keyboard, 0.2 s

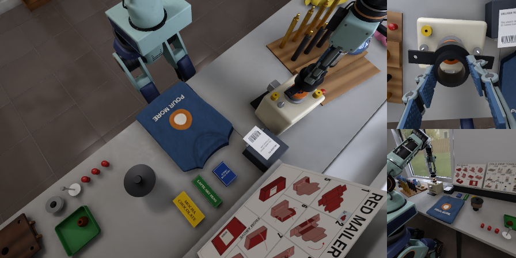R 343 466 358, 0 100 -1, -59 -1 -80, 52. Base. Camera 759, -4 93 36, 100 4 0

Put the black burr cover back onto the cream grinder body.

> d2 f16 w2 q1 x10
